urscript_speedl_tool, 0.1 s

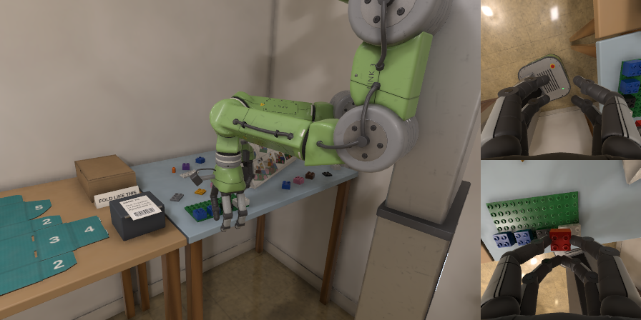R 5 386 827, 1 100 0, 87 -1 49, 25, tips 19 -20 146, 18 20 146, -18 5 145, -18 -5 145. L -20 380 619, 0 100 0, -40 0 92, 36, tips 19 26 147, 18 -26 146, -18 -26 146, -18 26 147. Base. Camera 467, 1 34 94, 100 -3 0

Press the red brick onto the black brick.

speedl(in_tool([-0.017, -0.073, 0.058, 0.01, 0.04, -0.20]), a=5) # right
rq_move(235) # right
set_thumb([0.000, 0.000, 0.000]) # right
set_index([0.000, 0.000, 0.000]) # right
set_middle([0.000, 0.000, 0.000]) # right
set_ring([0.000, 0.000, 0.000]) # right
speedl(in_tool([0.000, 0.000, 0.000, 0.00, 0.00, 0.00]), a=5) # left
rq_move(182) # left
set_thumb([0.000, 0.000, 0.000]) # left
set_index([0.000, 0.000, 0.000]) # left
set_middle([0.000, 0.000, 0.000]) # left
set_ring([0.000, 0.000, 0.000]) # left
set_base([0.000, 0.000, 0.00])
